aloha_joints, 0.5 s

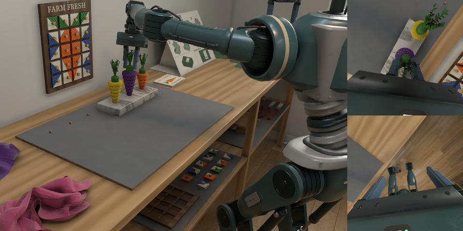R joints 130 35 -100 101 -56 97 -115, 395 -130 1143, 0 0 -100, 0 -100 0, 110. L joints 97 49 -99 59 -91 103 153, 521 450 959, -22 16 -96, 59 81 0, 26. Torso joints 361. Base. Camera -727 862 1366, 82 -40 -42, -41 -91 6
[1.698, 0.851, -1.728, 1.032, -1.592, 1.805, 2.673, 0.24, 2.262, 0.616, -1.743, 1.762, -0.976, 1.698, -2.005, 1.00, 0.361, 0.000, 0.000, 0.000]

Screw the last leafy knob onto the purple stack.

[1.722, 1.036, -1.726, 1.415, -1.752, 1.616, 1.812, 0.00, 2.262, 0.614, -1.743, 1.760, -0.976, 1.698, -2.006, 1.00, 0.360, 0.000, 0.000, 0.000]
